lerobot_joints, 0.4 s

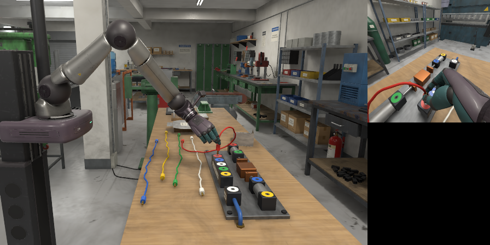R joints 14 56 37 95 66 -54 -9, 690 46 119, 55 20 -81, 40 -92 5, 0, tips 15 35 124, 16 55 126, 6 44 66, -10 42 59, -22 41 53. Torso joints 770. Base. Camera 604 -1061 450, -4 97 -22, 100 5 1
{"j1.pos": 13.8, "j2.pos": 55.8, "j3.pos": 37.0, "j4.pos": 95.3, "j5.pos": 65.6, "j6.pos": -54.1, "j7.pos": -8.7, "grip.pos": 0, "thumb_x.pos": 14.8, "thumb_y.pos": 35.3, "thumb_z.pos": 124.4, "index_x.pos": 16.2, "index_y.pos": 54.5, "index_z.pos": 126.1, "middle_x.pos": 6.2, "middle_y.pos": 44.1, "middle_z.pos": 66.0, "ring_x.pos": -10.4, "ring_y.pos": 41.9, "ring_z.pos": 58.5, "little_x.pos": -21.6, "little_y.pos": 40.6, "little_z.pos": 53.1, "t1.pos": 769.9, "forward.pos": 0.0, "left.pos": 0.0, "turn_left.pos": 0.0}

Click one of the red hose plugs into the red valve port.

{"j1.pos": 13.5, "j2.pos": 56.9, "j3.pos": 36.3, "j4.pos": 95.8, "j5.pos": 62.8, "j6.pos": -54.5, "j7.pos": -5.6, "grip.pos": 0, "thumb_x.pos": 15.1, "thumb_y.pos": 42.0, "thumb_z.pos": 122.4, "index_x.pos": 17.2, "index_y.pos": 48.3, "index_z.pos": 123.9, "middle_x.pos": 6.2, "middle_y.pos": 44.1, "middle_z.pos": 66.1, "ring_x.pos": -10.5, "ring_y.pos": 41.9, "ring_z.pos": 57.9, "little_x.pos": -21.1, "little_y.pos": 40.6, "little_z.pos": 52.8, "t1.pos": 769.9, "forward.pos": -0.1, "left.pos": 0.1, "turn_left.pos": 0.0}
